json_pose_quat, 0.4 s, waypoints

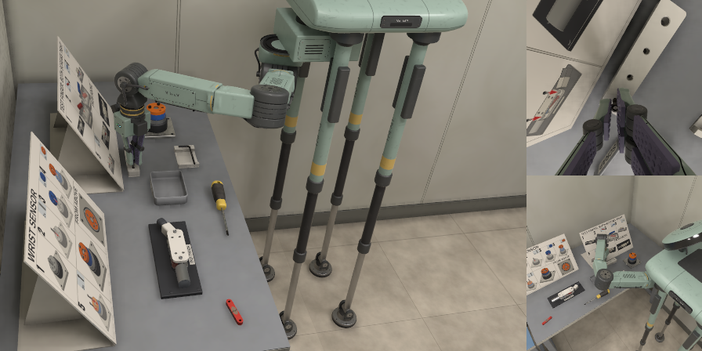R 669 131 54, 0 0 -100, -87 -48 0, 6. Base. Camera 815 1570 1075, -28 -76 -59, -96 27 11
{"arm": {"position": [0.669, 0.131, 0.054], "rotation": [0.003, -0.862, 0.507, 0.000], "gripper": 0.006}, "base": [0.000, 0.000, 0.000]}

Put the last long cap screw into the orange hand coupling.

{"arm": {"position": [0.661, 0.116, 0.133], "rotation": [0.000, -0.941, 0.337, 0.001], "gripper": 0.000}}
